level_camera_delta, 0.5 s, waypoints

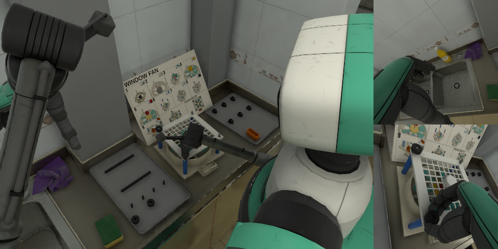R 0 809 704, -3 100 -1, -3 1 100, 20, tips 16 28 125, 24 63 126, 6 62 125, -10 41 57, -22 42 51. L -228 332 337, 0 100 0, 87 0 -49, 96, tips 15 12 123, 21 -106 124, 4 -106 125, -13 -107 122, -28 -104 102. Base. Camera 1719, 0 69 73, 100 -1 0

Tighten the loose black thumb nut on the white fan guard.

R499500501501503499507t500497499i500505500m500504500r500500501l501499500 L500500502500500500500 B500500500
